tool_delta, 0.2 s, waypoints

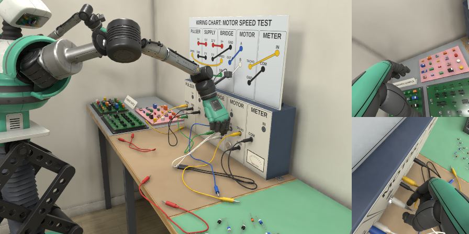R 161 392 1040, 6 91 41, 46 34 -82, 6, tips 14 33 124, 16 62 125, 7 44 65, -10 42 58, -22 41 52. L -321 157 1490, 0 100 0, -70 0 -71, 96, tips 15 12 123, 21 -106 124, 4 -106 125, -13 -107 122, -28 -104 102. Base. Camera 510, 0 31 95, 100 1 0

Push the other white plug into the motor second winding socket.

R501499500500500501494t502504500i500495500m500499510r500498509l501497507 L501500500500500500500 B500500501
